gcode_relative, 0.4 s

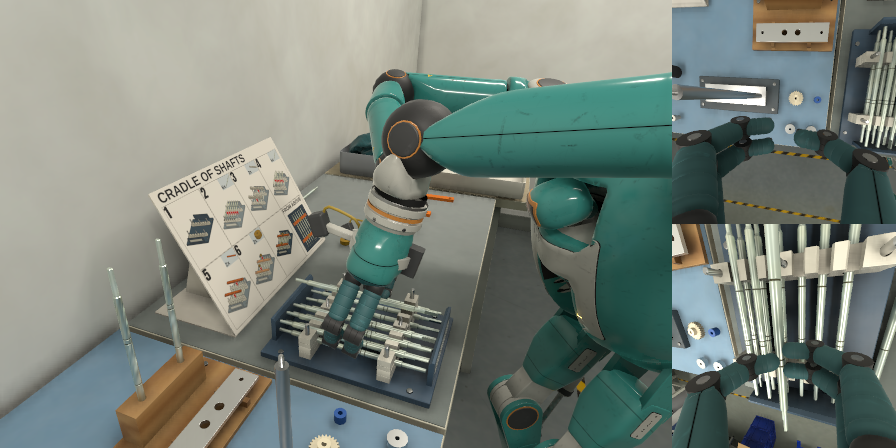R 481 19 87, 17 26 -95, -49 -82 -31, 2, tips 0 -13 129, 12 6 130, -12 6 131. L 574 261 220, 27 0 -96, -50 -86 -14, 19, tips 0 18 129, 12 -17 131, -12 -17 130. Base. Camera 652 652 554, -14 -89 -43, -99 15 1

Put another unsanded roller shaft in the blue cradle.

T1 G91 G1 X-6.9 Y-6.2 Z-28.2 A0.0 B-0.5 C-0.5 S0.0
T2 G91 G1 X0.0 Y0.0 Z0.0 A0.0 B0.0 C0.0 S18.6
